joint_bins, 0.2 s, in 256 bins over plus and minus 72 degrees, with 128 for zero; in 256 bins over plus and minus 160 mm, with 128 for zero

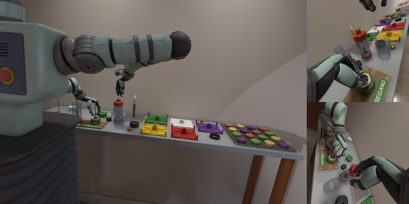R joints 52 99 -57 136 91 -46 31, 369 -256 1046, 0 0 -100, 77 64 0, 16, tips 13 25 104, 20 54 105, 5 54 105. L joints 69 27 -84 105 48 -56 101, 379 -108 916, -19 -34 -92, -87 50 0, 23, tips 13 -22 105, 20 -57 106, 5 -57 106. Torso joints 317. Base. Camera -522 -515 1244, 97 9 -24, 11 -99 8

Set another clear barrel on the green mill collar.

126 128 127 127 130 131 119 108 128 118 128 128 137 128 128 136 128 131 130 129 131 132 126 129 73 128 128 128 128 128 128 128 128 128 128 128 128 128
